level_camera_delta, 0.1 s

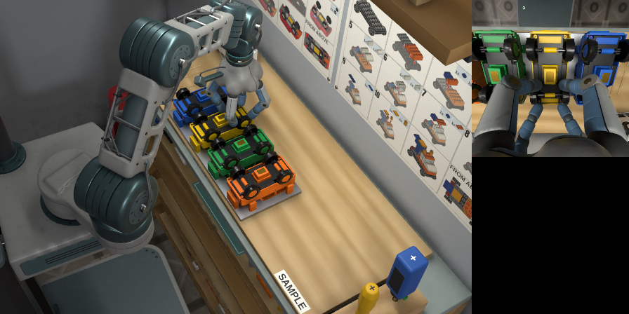R 6 1036 984, -2 100 -1, 26 2 97, 48, tips 0 -34 157, 35 0 157, 0 33 157, -34 0 157. Base. Camera 1135, 0 78 63, 100 0 0

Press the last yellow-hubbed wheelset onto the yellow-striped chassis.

R500497500500500500505t500496500i504500500m500503500r496500500 B500500500
